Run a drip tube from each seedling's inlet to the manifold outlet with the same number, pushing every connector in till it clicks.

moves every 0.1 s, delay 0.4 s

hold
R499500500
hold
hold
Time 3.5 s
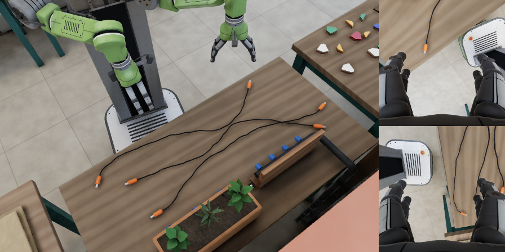C559 R446695401512599500541495409126t518426647i518574647m482574647r482426647e374637442 L529701445504600495400505509126t518574647i518426647m482426647r482574647e458655480

L499499501
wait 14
B502500506
B505501520
B510502538
B514502553
R502500499 B516502558
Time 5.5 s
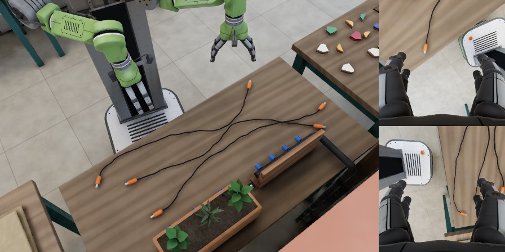C559 R446695401512599500541495409126t518426647i518574647m482574647r482426647e374637442 L529701445504600495400505509126t518574647i518426647m482426647r482574647e458654480

B515502555
B511502543
B507501526
hold
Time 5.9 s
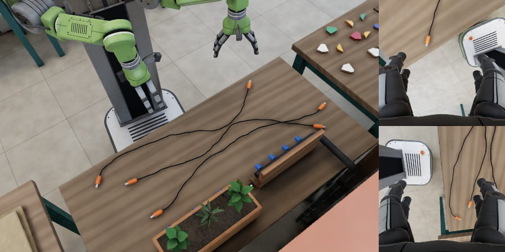C559 R455694401512599501550495413126t518426647i518574647m482574647r482426647e379637434 L533700453505600495400505498126t518574647i518426647m482426647r482574647e459654480

hold
hold
hold
hold
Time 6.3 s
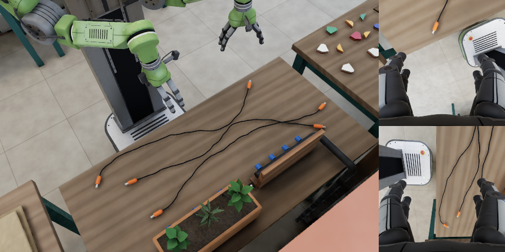C559 R468695401511599503561496421126t518426647i518574647m482574647r482426647e388637425 L538701463505600496401504485126t518574647i518426647m482426647r482574647e460654481

hold
hold
hold
hold
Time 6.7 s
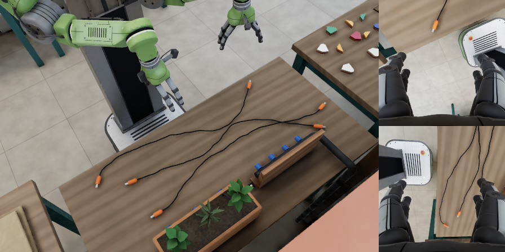C559 R467694402511599502561495421126t518426647i518574647m482574647r482426647e388637425 L537700464505600496401505485126t518574647i518426647m482426647r482574647e460654481

hold
R499499500
Re500503500 L500499500e501505500
R500499500e501507500 L500499500e503510499
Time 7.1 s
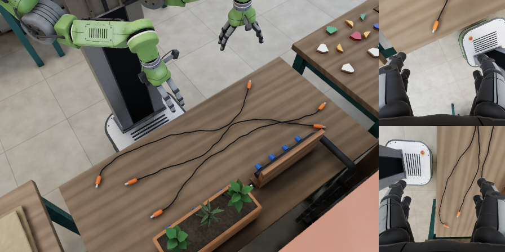C559 R467695401511599503561495421126t518426647i518574647m482574647r482426647e388637425 L538701463505600496401505485126t518574647i518426647m482426647r482574647e460654481

Re501510500 Le504513499
Re501510499 Le504515499
Re502511499 Le505516499
Re502511499 Le506515498
